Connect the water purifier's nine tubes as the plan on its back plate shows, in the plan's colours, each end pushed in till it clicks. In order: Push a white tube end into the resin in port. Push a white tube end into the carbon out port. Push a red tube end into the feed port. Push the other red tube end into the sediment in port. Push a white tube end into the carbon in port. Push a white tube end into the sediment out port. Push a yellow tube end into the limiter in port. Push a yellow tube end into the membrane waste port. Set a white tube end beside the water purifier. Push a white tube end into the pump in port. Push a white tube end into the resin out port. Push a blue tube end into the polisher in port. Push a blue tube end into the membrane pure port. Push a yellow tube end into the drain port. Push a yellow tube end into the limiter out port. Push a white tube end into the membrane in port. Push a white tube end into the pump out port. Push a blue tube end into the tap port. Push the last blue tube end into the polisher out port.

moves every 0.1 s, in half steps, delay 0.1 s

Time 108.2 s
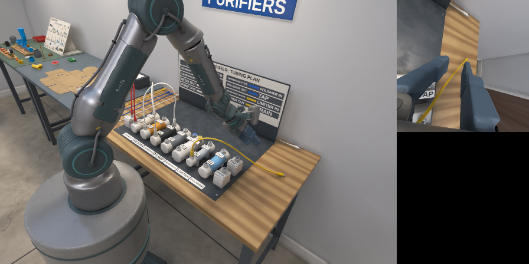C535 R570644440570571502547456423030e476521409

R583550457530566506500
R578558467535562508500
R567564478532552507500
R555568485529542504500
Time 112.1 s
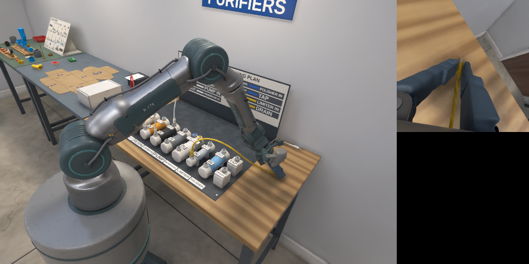C535 R596678432562578491501487401011e504551414

hold
hold
R497502501
R497494501
R497482501499500502500
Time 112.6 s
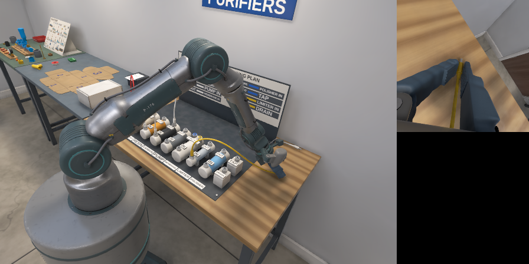C535 R596678432562578491501487401011e504551414

R493458503496498500500
R486438508488494500500
R467426517476484501500
R452420528462476503500
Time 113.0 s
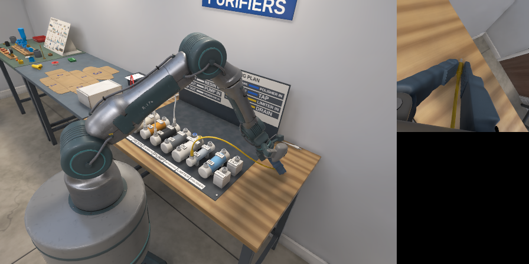C535 R594669434562578488504482402011e498543414

R432418535452470507500
R420424539448468512500
R412432539448466516500
R409438537447468519500
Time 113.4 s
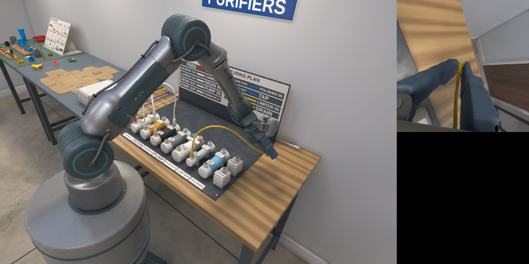C535 R580653441562575476527452416011e485533420

R409442539450468523500
R409448542455468527500
R409452543457470531500
R408454546459470533500
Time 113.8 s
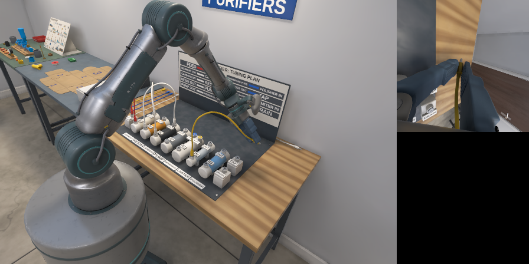C535 R562642450556575465553435446011e474528425

R408456548463468536500
R405460547464466538500
R404466546465464541500
R400474549468462546500
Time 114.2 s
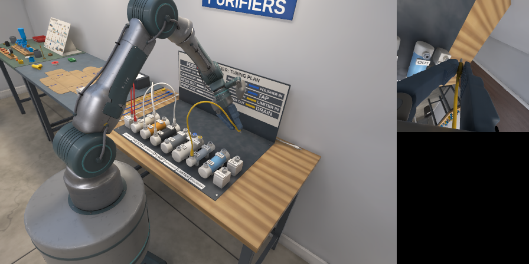C535 R542634460547577457578441479011e465525429

R400488548470460550500
R400504547472460551500
R405524547475462550500
R412538543480464547500
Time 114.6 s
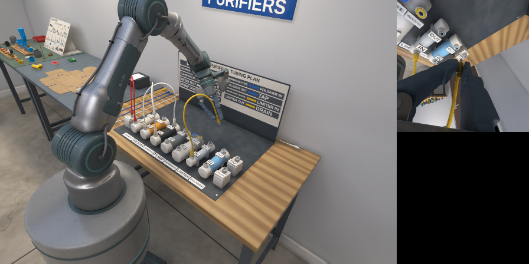C535 R522633470533581451594470514011e459527435

R432550532486472538500
R453556520491480526500
R472556510495488515500
R486548504499494508500
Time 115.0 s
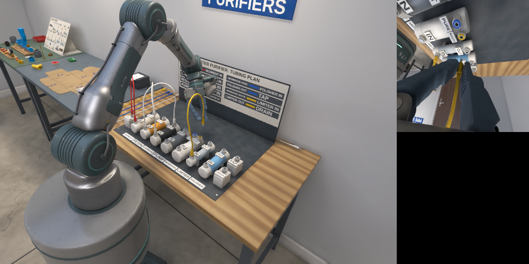C535 R509643476523582448594495533011e459534443

R494532498
R500520496
R501508498
hold
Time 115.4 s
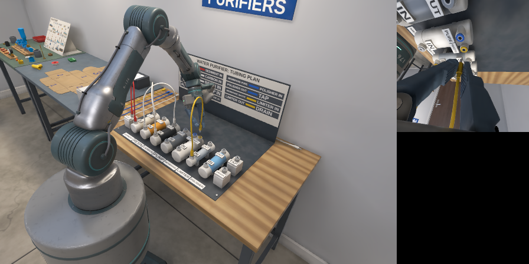C535 R508650477522583448594497535011e460536445

R499500497
hold
R499498497
hold
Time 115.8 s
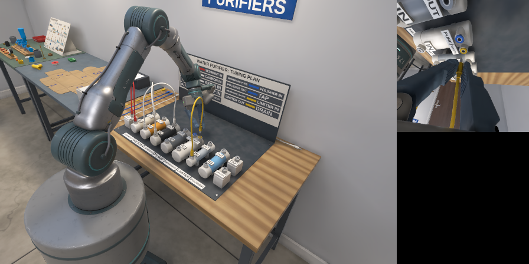C535 R508650477522583448594497535011e460536445

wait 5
R502496494
hold
hold
R499498497
hold
hold
R499502497502500501500
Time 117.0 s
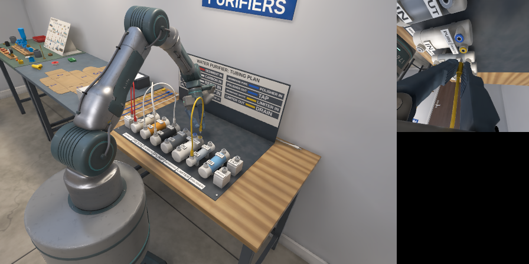C535 R508650477522583448594497535011e460536445

R498506499504500501500
R498512499506500500500
R498516499508500501500
R498520499
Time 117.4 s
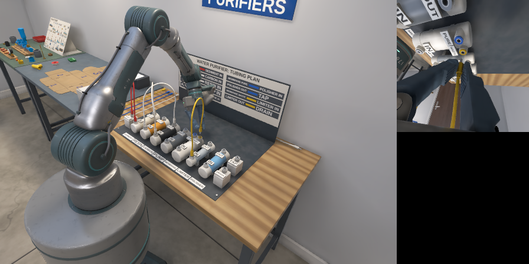C535 R508653477522584451594496535011e461536445

R500520500
R499522497
R499520497
R499522497
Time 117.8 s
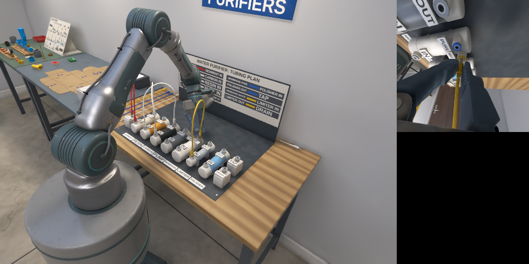C535 R508658477521585452594496535011e461538446

R499526497502500501500
R499530497
R499536497
R499530497
